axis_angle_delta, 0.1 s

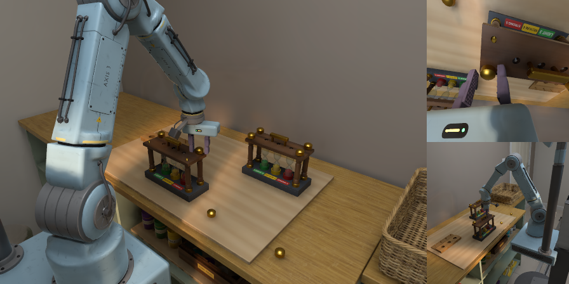R 463 87 166, -1 0 -100, -41 91 0, 36. Base. Camera -135 -514 614, 67 59 -45, 65 -76 -1

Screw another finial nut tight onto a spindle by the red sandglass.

position: -0.7 -0.5 0.0; rotation: 0.02 -0.01 1.00 27.2
base: 0.0 0.0 0.0
